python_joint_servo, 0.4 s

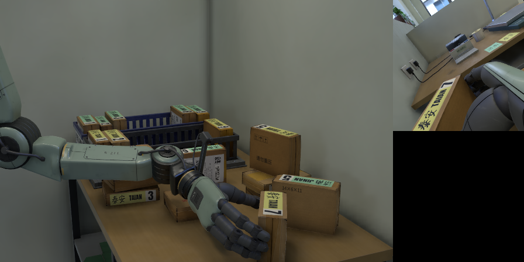R joints 29 8 79 -70 -49 155, 553 -446 61, 73 -58 -37, -62 -79 1, 115, tips 19 -17 144, 27 134 143, 5 130 148, -16 130 144. Torso joints 617. Base. Camera -22 -1221 521, 46 84 -27, 88 -48 -1
arm.servo_j([0.515, 0.137, 1.387, -1.221, -0.856, 2.704])
arm.gripper.move(0.115)
arm.move_thumb(0.019, -0.017, 0.144)
arm.move_index(0.027, 0.134, 0.143)
arm.move_middle(0.005, 0.130, 0.148)
arm.move_ring(-0.016, 0.130, 0.144)
torso.move(0.617)
base.move(0.000, 0.000, 0.000)

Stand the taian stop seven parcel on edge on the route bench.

arm.servo_j([0.514, 0.136, 1.370, -1.242, -0.848, 2.737])
arm.move_thumb(0.019, -0.018, 0.144)
arm.move_index(0.027, 0.134, 0.144)
arm.move_middle(0.004, 0.131, 0.148)
arm.move_ring(-0.017, 0.130, 0.144)
